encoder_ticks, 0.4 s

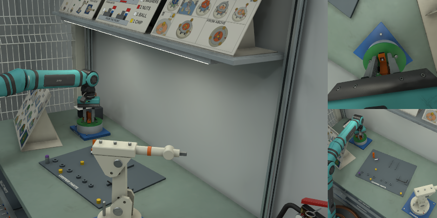R joints 3 17 81 0 81 -44, 828 -41 84, 0 0 -100, -66 75 0, 29. Base. Camera -455 -1405 797, 78 54 -33, 58 -81 4
2083,2239,2975,2048,2975,1545,29,0,0,2048

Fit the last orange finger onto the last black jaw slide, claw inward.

2116,2208,2978,2048,3004,1848,29,0,0,2048
